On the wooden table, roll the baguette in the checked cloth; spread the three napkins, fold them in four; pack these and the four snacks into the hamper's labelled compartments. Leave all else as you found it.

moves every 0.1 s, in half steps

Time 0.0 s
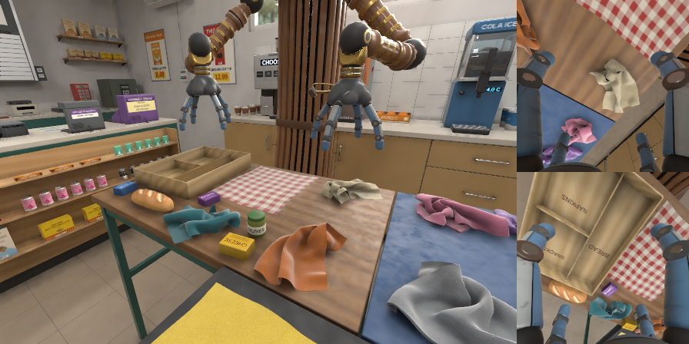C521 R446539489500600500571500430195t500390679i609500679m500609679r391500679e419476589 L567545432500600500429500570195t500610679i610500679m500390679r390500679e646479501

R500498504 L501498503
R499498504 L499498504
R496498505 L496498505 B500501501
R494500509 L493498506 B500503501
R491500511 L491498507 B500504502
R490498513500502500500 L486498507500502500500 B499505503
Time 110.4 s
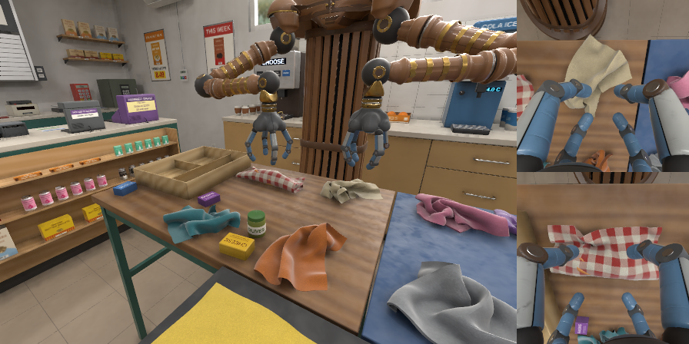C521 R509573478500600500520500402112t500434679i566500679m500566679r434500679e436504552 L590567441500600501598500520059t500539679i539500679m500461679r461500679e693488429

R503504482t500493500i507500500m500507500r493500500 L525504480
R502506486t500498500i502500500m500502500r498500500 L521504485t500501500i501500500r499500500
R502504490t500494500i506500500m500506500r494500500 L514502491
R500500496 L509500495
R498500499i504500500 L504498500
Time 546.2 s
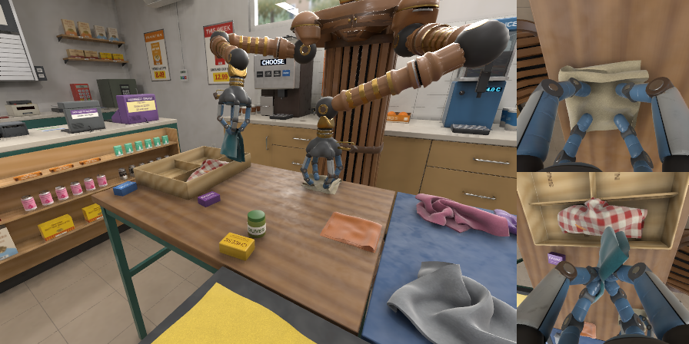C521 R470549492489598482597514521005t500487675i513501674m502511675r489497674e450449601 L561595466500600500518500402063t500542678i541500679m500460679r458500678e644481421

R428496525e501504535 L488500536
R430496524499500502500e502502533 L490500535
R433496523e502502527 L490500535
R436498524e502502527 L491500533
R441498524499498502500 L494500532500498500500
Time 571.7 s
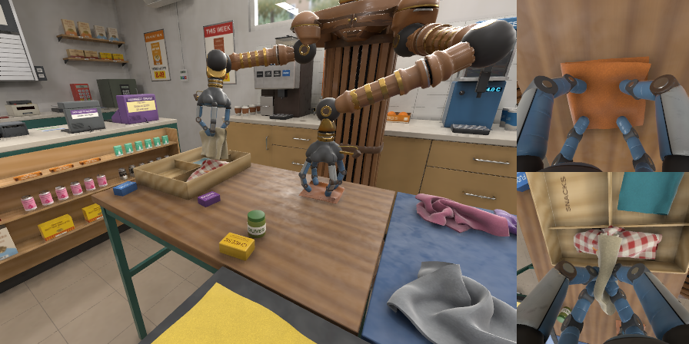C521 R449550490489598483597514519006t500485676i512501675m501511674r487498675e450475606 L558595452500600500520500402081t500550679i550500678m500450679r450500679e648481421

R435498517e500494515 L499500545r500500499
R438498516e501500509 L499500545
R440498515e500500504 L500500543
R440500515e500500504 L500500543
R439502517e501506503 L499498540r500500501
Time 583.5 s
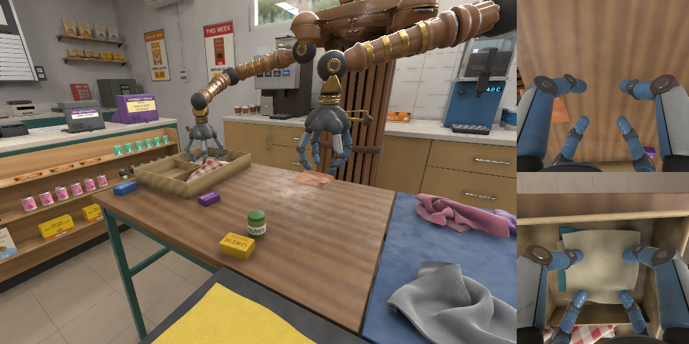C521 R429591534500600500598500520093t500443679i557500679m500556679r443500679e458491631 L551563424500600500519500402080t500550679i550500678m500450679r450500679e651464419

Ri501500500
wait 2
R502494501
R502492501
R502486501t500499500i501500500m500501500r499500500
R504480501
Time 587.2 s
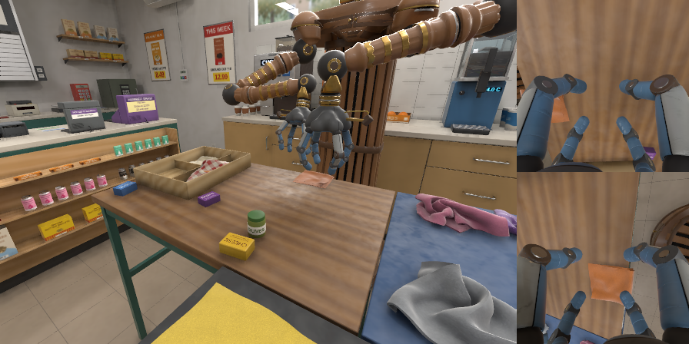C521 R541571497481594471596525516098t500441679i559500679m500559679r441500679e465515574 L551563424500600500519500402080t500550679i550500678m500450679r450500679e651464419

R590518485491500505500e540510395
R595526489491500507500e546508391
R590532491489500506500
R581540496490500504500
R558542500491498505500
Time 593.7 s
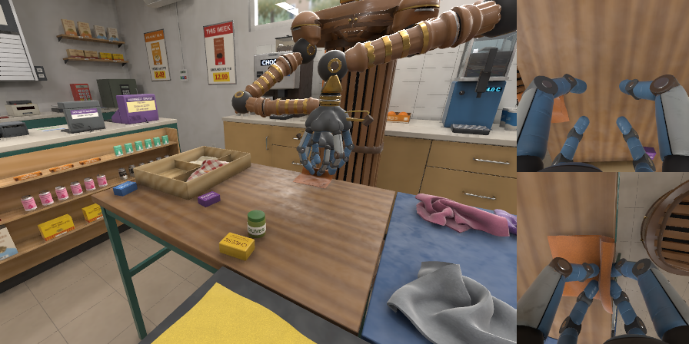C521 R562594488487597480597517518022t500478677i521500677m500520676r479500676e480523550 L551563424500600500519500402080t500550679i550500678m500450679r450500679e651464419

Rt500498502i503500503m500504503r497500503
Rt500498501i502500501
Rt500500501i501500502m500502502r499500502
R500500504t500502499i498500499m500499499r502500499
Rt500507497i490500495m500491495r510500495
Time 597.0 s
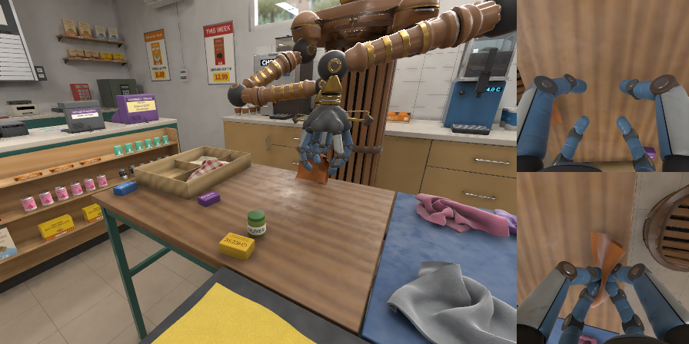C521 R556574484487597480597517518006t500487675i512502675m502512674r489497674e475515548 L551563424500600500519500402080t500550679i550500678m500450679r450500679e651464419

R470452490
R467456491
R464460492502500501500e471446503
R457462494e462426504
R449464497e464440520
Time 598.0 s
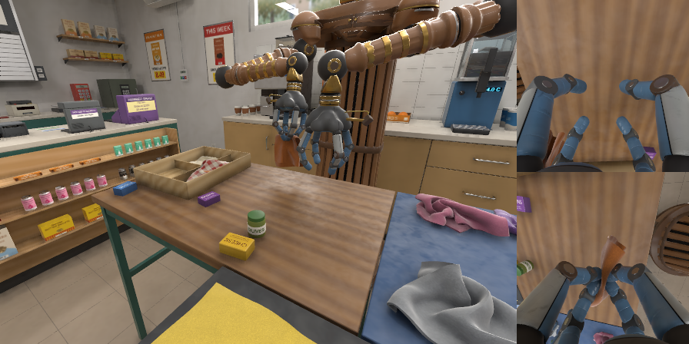C521 R526554482488598482597515518006t500487675i512502675m502512674r489497674e459494563 L551563424500600500519500402080t500550679i550500678m500450679r450500679e651463419

R426478507
R426482507
R426488507
R428492508
R428492508
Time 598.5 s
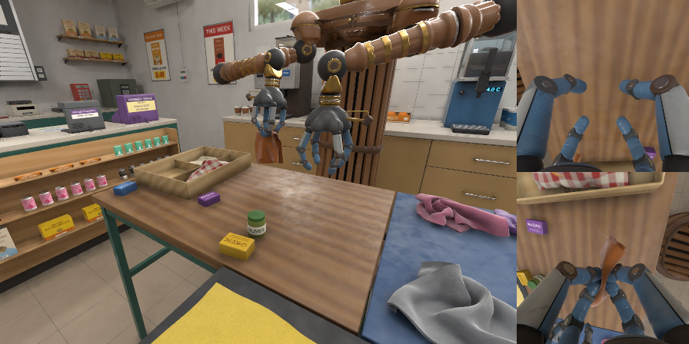C521 R505550484488598483597515518006t500487675i512502675m502512674r489497674e454489580 L551563424500600500519500402080t500550679i550500678m500450679r450500679e651464419

R424494506e488480547
R422494505e491482544
R422494507
R421494509
R418494510e500506539
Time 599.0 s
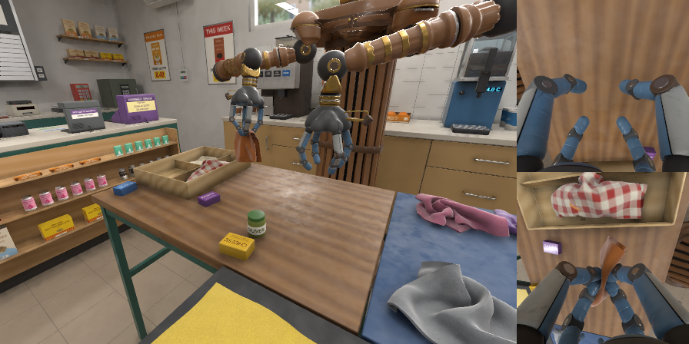C521 R482549486488598483597515518006t500487675i512502675m502512674r489497674e452486593 L551563424500600500519500402080t500550679i550500678m500450679r450500679e651463419

R419494508e502514533
R421496509
R423496510
R422496512
R424496513
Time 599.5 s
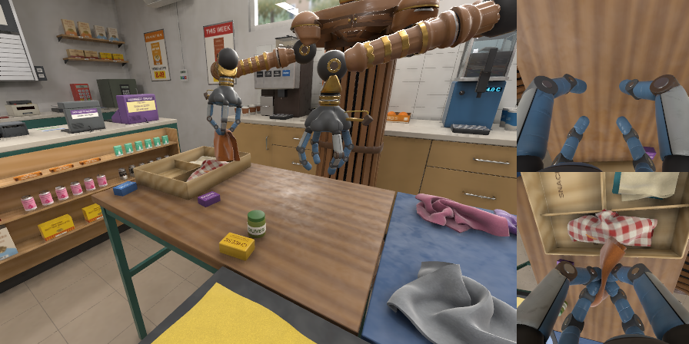C521 R460549489489598483597514518006t500487675i512502675m501512674r489497674e452486603 L551563424500600500519500402080t500550679i550500678m500450679r450500679e651463419

R426496511
R429496510
R433496512e498488510
R436496515
R438496514
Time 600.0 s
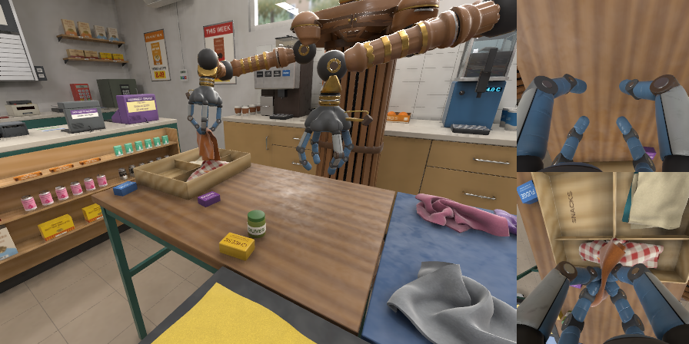C521 R440548492489598483597515518006t500487675i512502675m501512674r489497674e452484609 L551563424500600500519500402080t500550679i550500678m500450679r450500679e651464419

R440498515
R439502517
R439504517
R442506516e499496497
R445508514
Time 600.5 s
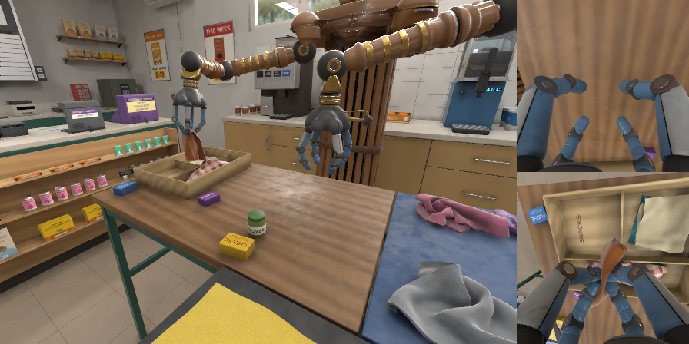C521 R422550496489598483597515518006t500487675i512502675m501512674r489497674e452484611 L551563424500600500519500402080t500550679i550500678m500450679r450500679e651464419

R451508515
R460510514
R467512513
R474518511
R479528509
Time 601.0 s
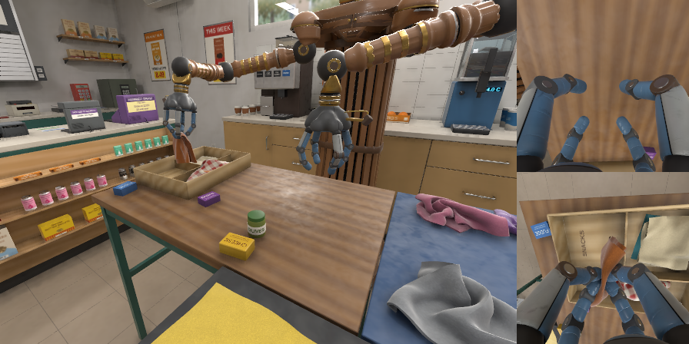C521 R412555500489598482597515518006t500487675i512502675m501512674r489497674e453486612 L551563424500600500519500402080t500550679i550500678m500450679r450500679e652464419

R484536509
R489540506e502516490
R495540507
R504530512
R513524520
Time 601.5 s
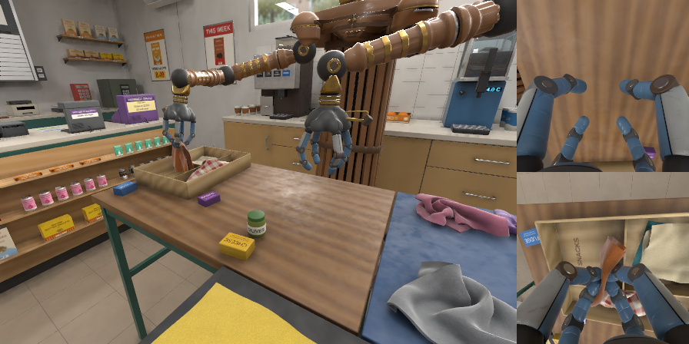C521 R410566502488598483597515518006t500487675i512502675m501512674r489497674e454491613 L551563424500600500519500402080t500550679i550500678m500450679r450500679e652464419

R521520528
R523518533
R523518533
R522520530
R520520530
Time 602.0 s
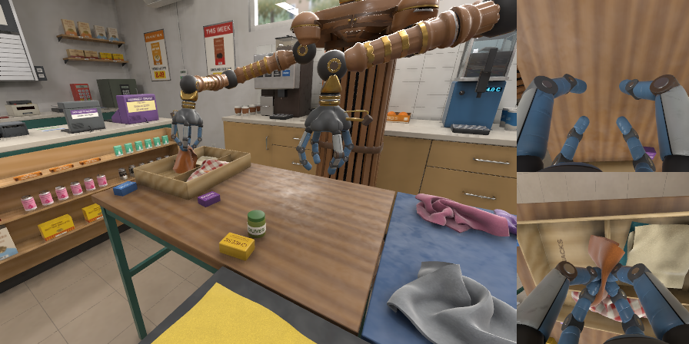C521 R415572511488598482597515518006t500487675i512502675m501512674r489497674e457495622 L551563424500600500520500402080t500550679i550500678m500450679r450500679e652464419

R520520530
R520520530501498498500e507506520
R520518532
R519516529
R519518529503500499500
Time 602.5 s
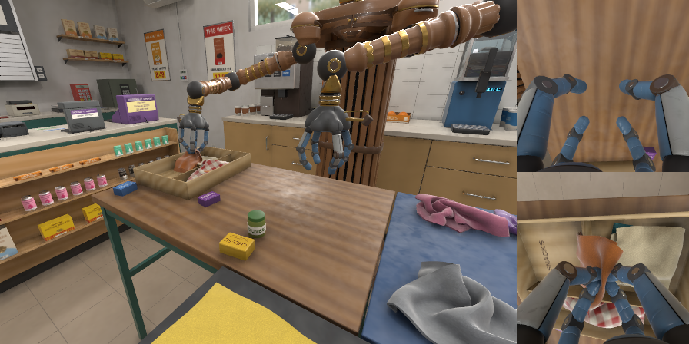C521 R420578519489598483597515519006t500487675i512502675m501512674r489497674e460498630 L551563424500600500520500402080t500550679i550500678m500450679r450500679e652464419

R519516527
R519516527503500499500
R519516527503500497500
R520514525
R517512526503502499500
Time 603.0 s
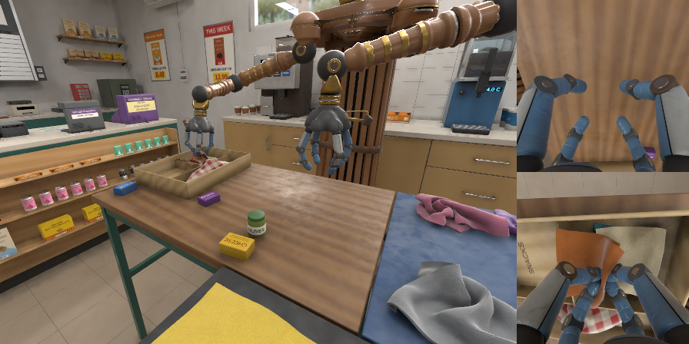C521 R425583526490598485597513519006t500487675i512502675m501512674r489497674e463501636 L551563424500600500519500402080t500550679i550500678m500450679r450500679e652464419

R516512526503500499500
R518512525503500499500
R518510525503500499500
R516508524503500497500e503496510
R514508523e497482507
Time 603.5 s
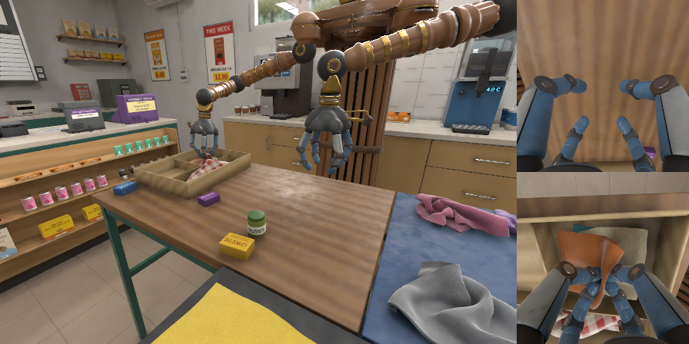C521 R429586533492599487598510519006t500487675i512502675m501512674r489497674e465502641 L551563424500600500520500402080t500550679i550500678m500450679r450500679e651464419

R513506520503500499500e497482507
R512502518
R510502513
R508500507
hold
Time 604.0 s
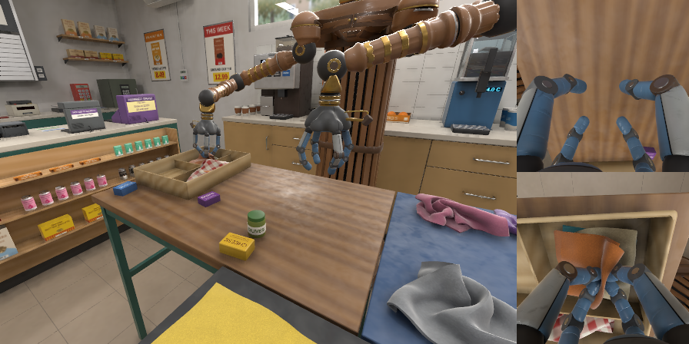C521 R431588536492599488598510519006t500487675i512502675m501512674r489497674e466500644 L551563424500600500519500402080t500550679i550500678m500450679r450500679e651464419

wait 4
R504496500
hold
hold
hold
Rt500507496i488498493m499489494r511503493
R502496501t500502499i495498498m499496498r504503498
Rt500494502i506498503m499506503r493503503
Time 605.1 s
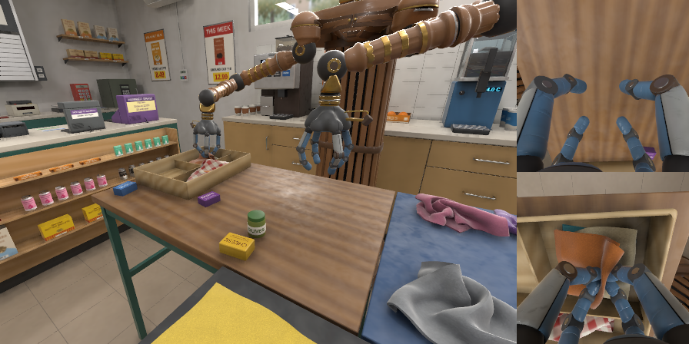C521 R431587536492599488598510519006t500486676i512502675m502512675r489497675e466500644 L551563424500600500519500402080t500550679i550500678m500450679r450500679e651464419

R501496498t500492503i509498504m498509504r490503504
Rt500489503i513498504m498513504r486503504
Rt500493502i509499502m499509503r491501503
R502496501t500497501i504500501m500504501r496500501
Ri501500500
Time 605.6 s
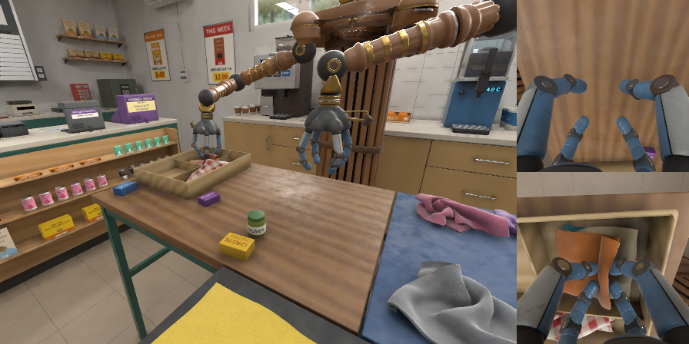C521 R431587536492599488598510519030t500475679i524500679m500525679r476500679e466499643 L551563424500600500519500402080t500550679i550500678m500450679r450500679e651464419

Rt500498500i503500500m500502500r497500500
R504496501
R506496502t500496500i505500500m500504500r495500500
R505496504m500504500
R505496504t500496500i504500500m500505500r496500500
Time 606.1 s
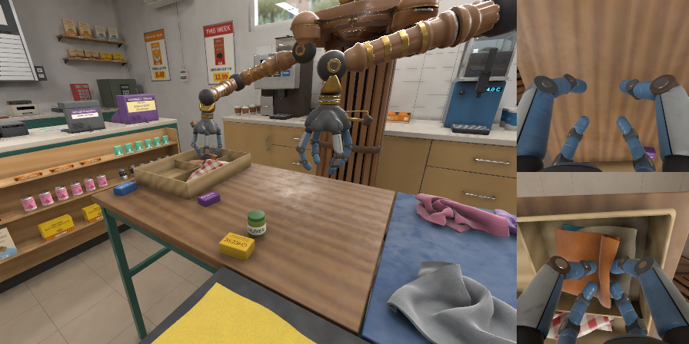C521 R431587536492599488598510519037t500471679i529500679m500528679r471500679e466499644 L551563424500600500519500402080t500550679i550500678m500450679r450500679e651464419

R505494504t500496500i504500500m500504500r496500500
R504492506t500496500i504500500m500504500r496500500
R504490506t500496500i504500500m500504500r496500500
R507486505t500496500i504500500m500504500r496500500
R507482505t500496500i504500500m500505500r496500500
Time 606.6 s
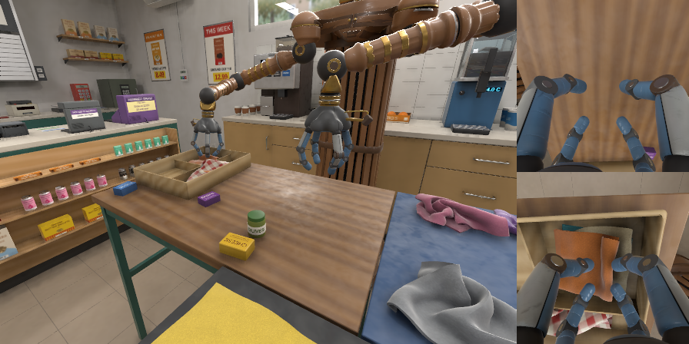C521 R432585538492599488598510519049t500465679i534500679m500534679r466500679e466498645 L551563424500600500519500402080t500550679i550500678m500450679r450500679e651464419

R505478504t500497500i504500500r496500500
R505474504t500496500i504500500m500504500r496500500
R507470505t500496500i504500500m500504500r496500500
R507466505t500496500i504500500m500504500r496500500
R507464503t500497500i504500500m500504500r496500500
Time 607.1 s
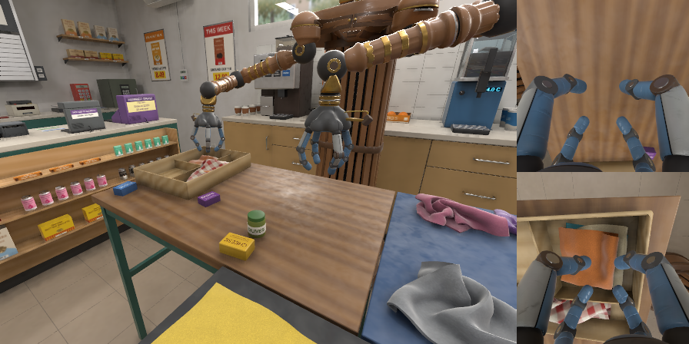C521 R433578539492599488598510519061t500459679i540500679m500540679r460500679e466495647 L551563424500600500519500402080t500550679i550500678m500450679r450500679e651464419

R508462501t500496500i505500500m500505500r495500500
R511462500i504500500r496500500
R512464498t500496500i504500500m500504500r496500500
R512472498i503500500m500503500r497500500
R509482499
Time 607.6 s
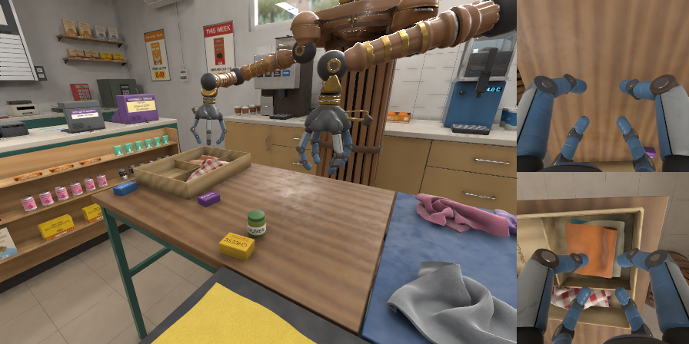C521 R435569538492599488598510519072t500454679i546500679m500546679r454500679e466491648 L551563424500600500519500402080t500550679i550500678m500450679r450500679e651464419

R504488500
Rr499500500
hold
hold
R501504498503500499500
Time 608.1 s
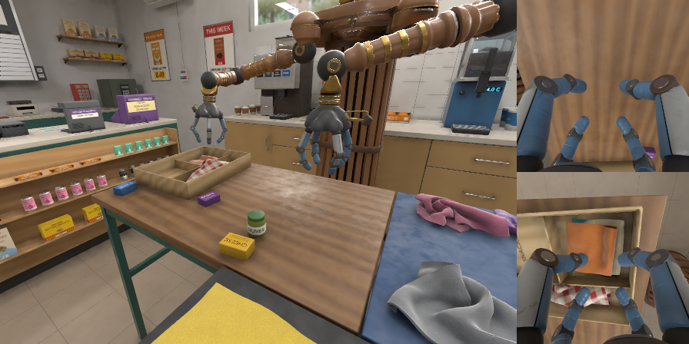C521 R435567538492599488598510519074t500453679i547500679m500547679r453500679e465490648 L551563424500600500519500402080t500550679i550500678m500450679r450500679e651464419

R496510494
R490520487505500498500
R485528483508500497500e479502455
R481534482509500495500e479506446
R481536482509500493500t500499500i501500500m500501500e481510445
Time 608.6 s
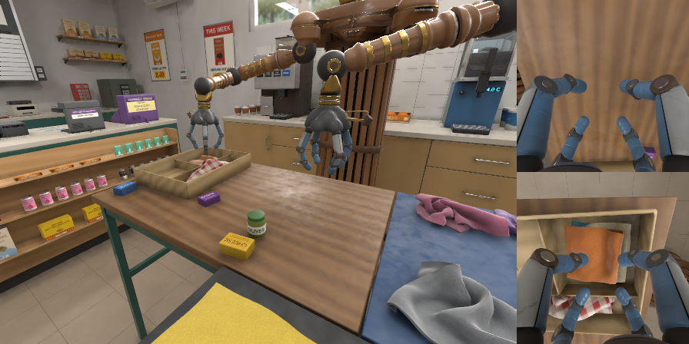C521 R431575534497600495598504520074t500453679i547500679m500547679r453500679e461491640 L551563424500600500519500402080t500550679i550500678m500450679r450500679e651464419

R486536486509500495500e484510448
R493534491508500497500
R498532495505500498500
R501532498
R502530501
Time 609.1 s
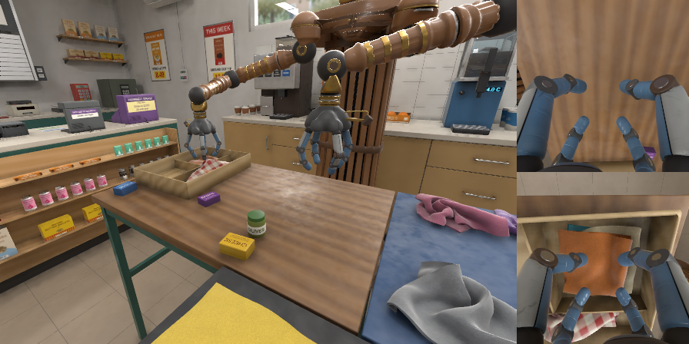C521 R429586533501600500598499520076t500453679i548500679m500548679r453500679e459495631 L551563424500600500519500402080t500550679i550500678m500450679r450500679e651464419

R503528499
R503524499
R503520499t500498500i502500500m500502500r498500500
R502510501
R504502501
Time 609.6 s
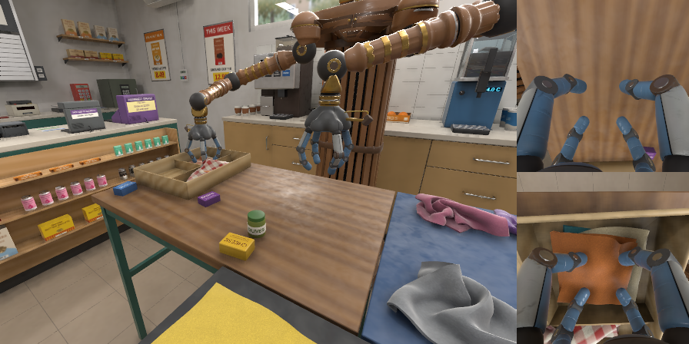C521 R429591532500600500598500520078t500451679i549500679m500549679r452500679e460499630 L551563424500600500520500402080t500550679i550500678m500450679r450500679e651464419

R505500504t500497500i503500500m500504500r496500500
R505498504t500498500i502500500r498500500
R507498505t500495500i506500500m501508500r494500500
R507498505t500498499i503500500m501505500r496500500
R505498504t500494500i508500500m501509500r493500500
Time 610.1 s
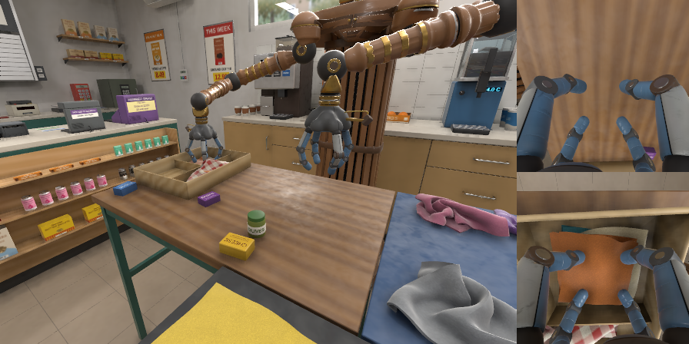C521 R430591533500600500598500520088t500447679i553500679m500554678r446500679e461499631 L551563424500600500519500402080t500550679i550500678m500450679r450500679e651464419

Rt500496500i508500500m500509500
Ri508500500
R501496503t500498500i507500500m499506500r498500500
R502490501t500497500i507500500m499505501r497500500
R504482501t500497500i507500500m499505501r497500500
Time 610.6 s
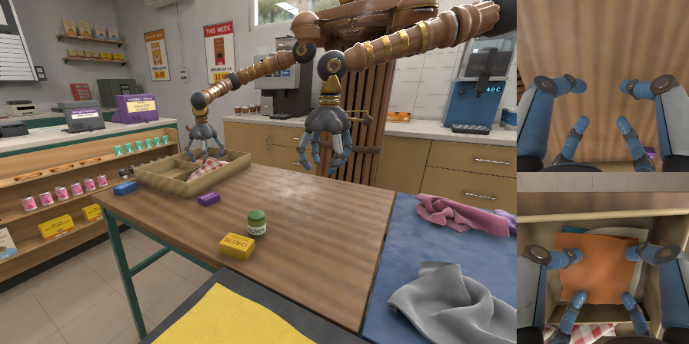C521 R430590533500600500598500520103t500441679i563500679m500564679r441500679e461498631 L551563424500600500520500402080t500550679i550500678m500450679r450500679e651464419

R504474501t500497500m500500501r497500500
R503468499t500497500i500500501m500498500r497500500e491480494
R504460495i497500501r498500500
R507454492t500498500i497500500r498500500
R509450489
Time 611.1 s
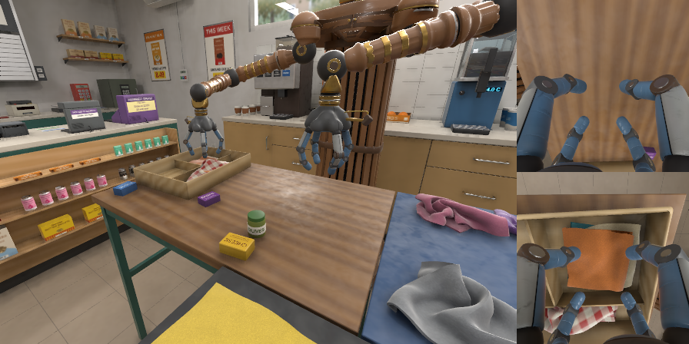C521 R430581533500600500598500520105t500438679i563500679m500563679r438500679e459493632 L551563424500600500519500402080t500550679i550500678m500450679r450500679e651464419

R510452487t500499500i500500499m500501500r498500500
R509452484i501500500
R508454480t500499500
R511454472i501500500
R513454467t500498500i501500500m500501500r499500500e486476466
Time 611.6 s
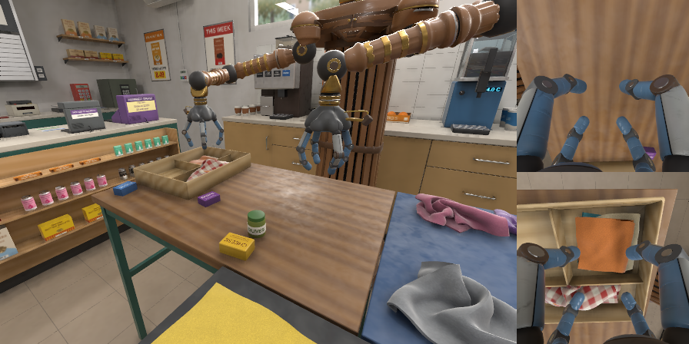C521 R432567526500600500598500520107t500437679i564500679m500564679r437500679e457488629 L551563424500600500519500402080t500550679i550500678m500450679r450500679e651464419

R513458468t500499500
R512464470
R509476478
R505484487
R504490495
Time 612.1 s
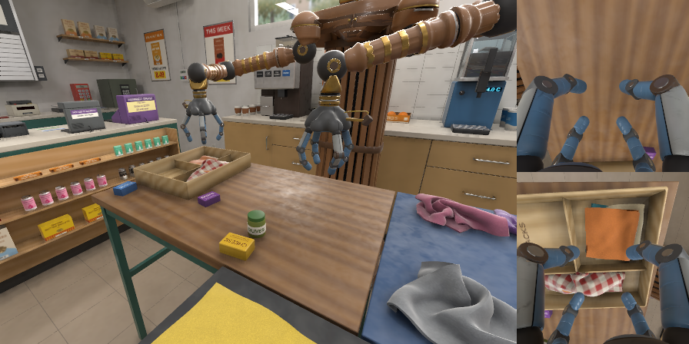C521 R434561520500600500598500520109t500436679i564500679m500564679r436500679e454483623 L551563424500600500519500402080t500550679i550500678m500450679r450500679e651463419

hold
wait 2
Rt500497500i505500501m500503500r495500501
Rt500486503i519500502m500514502r481500502
Rt500471503i555500495m500529503r445500495
Rt500464500i562500488m500537500r438500488
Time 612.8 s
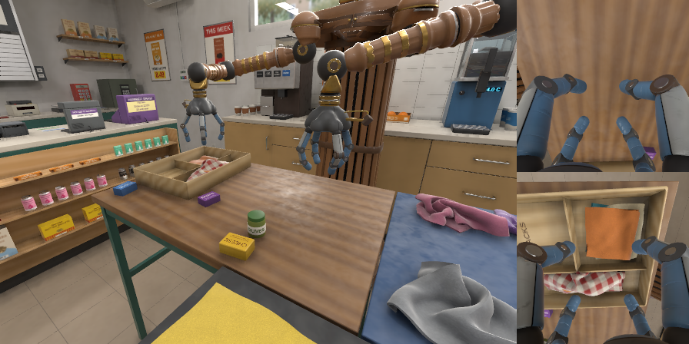C521 R434560520500600500598500520138t500421682i587500681m500578682r413500681e454483623 L551563424500600500520500402080t500550679i550500678m500450679r450500679e651463419

Rt500473498i556500479m500531497r444500479
Rt500483497i531500482r469500482
Rt500491498i516500488m500508498r483500487
Ri507500494
Rt500499500
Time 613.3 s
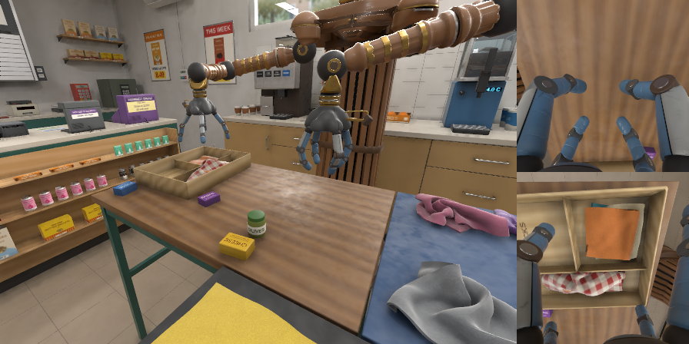C521 R434560520500600500598500520195t500390679i643500660m500609679r356500659e454483623 L551563424500600500519500402080t500550679i550500678m500450679r450500679e651463419

Rt500501500r499500499
R504498501
L506498500 B500499500
R506498500 L508498501 B501498500
R509498499 L508498501 B502497500
R511498500 L509500499 B502497500
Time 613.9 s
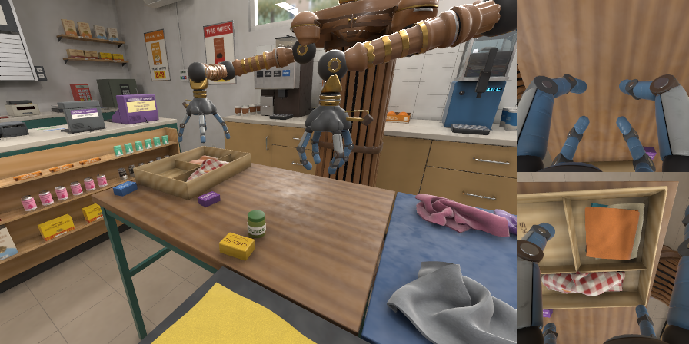C521 R434560520500600500598500520195t500390679i645500658m500610679r354500657e453484623 L551563424500600500519500402080t500550679i550500678m500450679r450500679e651463419

R511498500 L512500498 B502496500
R513498501 L513498499 B502495500
R515496500 L515498500 B503495500
R517498500 L517498500 B503494500
R518498499 L518498499 B503493500
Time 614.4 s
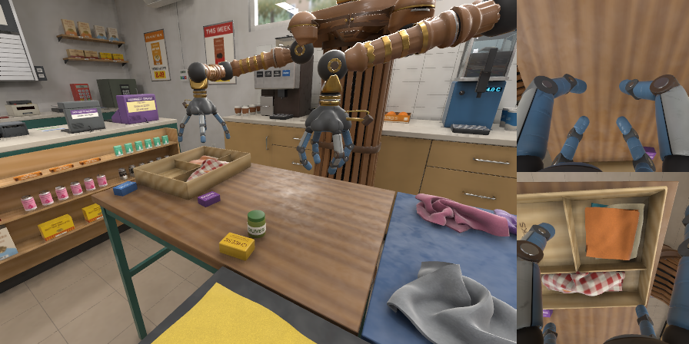C521 R434560520500600500598500520195t500390679i645500658m500610679r354500657e451484623 L551563424500600500519500402080t500550679i550500678m500450679r450500679e652463419

R518498499 L518500499 B504493500
R520498499 L520498499 B505492500
R522498498 L522500498 B505491500
R524498499 L524500499 B505491500
R524498499e497494492 L526498500 B505491499
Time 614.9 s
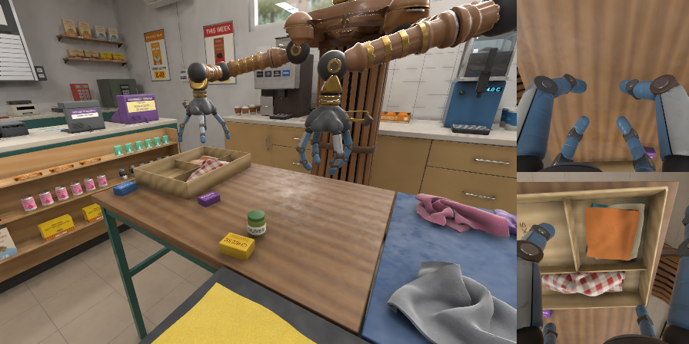C521 R434561520500600500598500520195t500390679i645500658m500610679r354500657e446485624 L551563424500600500520500402080t500550679i550500678m500450679r450500679e652463419

R527498498e497494492 L526498500e515494500 B505490499
R529496499e499506491 L526498500 B505489500
R526498500e499506491 L529498499 B506488500
R529498499 L529500499 B506488500
R529498497 L529500497 B506488500
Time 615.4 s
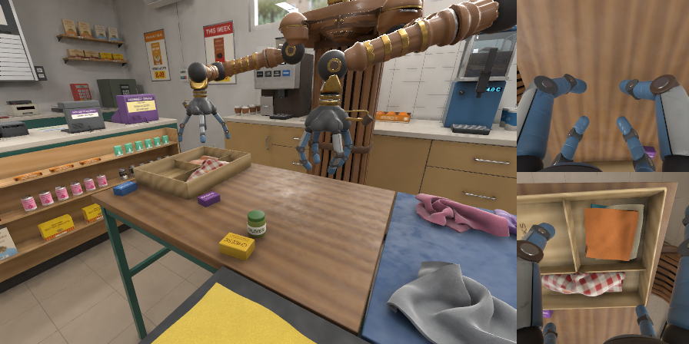C521 R434560520500600500598500520195t500390679i645500658m500610679r354500657e439484625 L551563424500600500519500402080t500550679i550500678m500450679r450500679e651462420

R531498497 L531498497 B507487500
R533498498 L533498498 B507487500
R533500498 L531500497 B507487500
R535498499 L532500500 B507486500
R533496498 L535498499 B507486500
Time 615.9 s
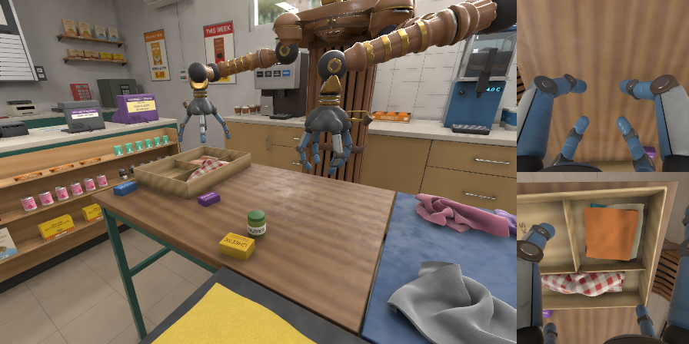C521 R434560520500600500598500519195t500390679i645500658m500610679r354500657e430486625 L551563424500600500519500402080t500550679i550500678m500450679r450500679e651461422

R533498498 L533498498e525492503 B508486500
R536498497 L536498497 B508485499
R536498497 L534498496 B508485499
R533500498 L535500499 B508485500
R535498499 L535498499 B508485500
